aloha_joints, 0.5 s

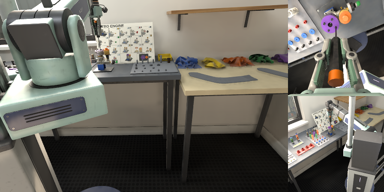R joints -65 108 67 67 0 -108 -152, 291 511 1084, 0 0 -100, 60 -80 0, 17. Torso joints 642. Base. Camera 68 -543 1161, 39 81 -44, 89 -45 -5
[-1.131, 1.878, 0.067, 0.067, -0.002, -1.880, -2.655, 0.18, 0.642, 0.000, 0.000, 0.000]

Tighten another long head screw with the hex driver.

[-1.131, 1.873, 0.066, 0.066, -0.001, -1.877, -1.286, 0.00, 0.642, 0.000, 0.000, 0.000]
